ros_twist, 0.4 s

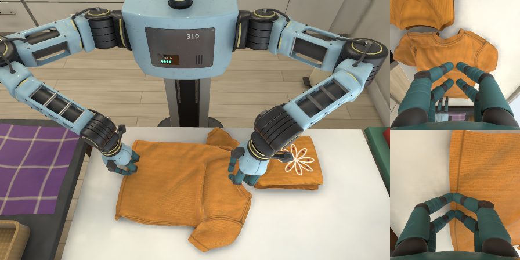R 392 -174 14, 0 10 -99, 7 99 10, 0, tips 18 -8 128, 19 2 127, -19 5 128, -19 -5 128. L 458 163 142, 0 -21 -98, 100 0 1, 4, tips 18 10 131, 19 -10 131, -19 -10 131, -19 10 131. Base. Camera 715 58 749, -54 -2 -84, -2 100 -1

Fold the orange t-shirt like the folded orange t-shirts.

right_twist: {linear: {x: 0.001, y: 0.008, z: 0.029}, angular: {x: -0.19, y: 0.00, z: 0.00}}
right_gripper: {position: 0.004}
right_thumb: {thumb_x: 0.000, thumb_y: -0.062, thumb_z: 0.021}
right_index: {index_x: 0.000, index_y: 0.084, index_z: 0.039}
right_middle: {middle_x: 0.000, middle_y: 0.084, middle_z: 0.038}
right_ring: {ring_x: 0.000, ring_y: -0.082, ring_z: 0.039}
left_twist: {linear: {x: 0.000, y: 0.000, z: 0.000}, angular: {x: 0.00, y: 0.00, z: 0.00}}
left_gripper: {position: 0.004}
left_thumb: {thumb_x: 0.000, thumb_y: 0.000, thumb_z: 0.000}
left_index: {index_x: 0.000, index_y: 0.000, index_z: 0.000}
left_middle: {middle_x: 0.000, middle_y: 0.000, middle_z: 0.000}
left_ring: {ring_x: 0.000, ring_y: 0.000, ring_z: 0.000}
cmd_vel: {linear: {x: 0.000, y: 0.000}, angular: {z: 0.000}}
